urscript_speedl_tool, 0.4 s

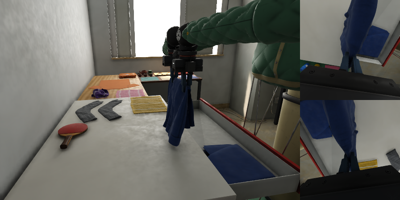R 118 194 894, 0 100 0, -99 0 -16, 7. L 145 194 718, 0 100 -1, 99 0 16, 9. Base. Camera 1285, -1 32 95, 100 2 0

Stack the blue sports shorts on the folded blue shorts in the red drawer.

speedl(in_tool([0.006, -0.002, -0.001, 0.00, 0.00, 0.00]), a=5) # right
rq_move(246) # right
speedl(in_tool([-0.005, 0.002, 0.000, 0.00, 0.00, 0.00]), a=5) # left
rq_move(241) # left
set_base([-0.153, 0.211, -0.002])
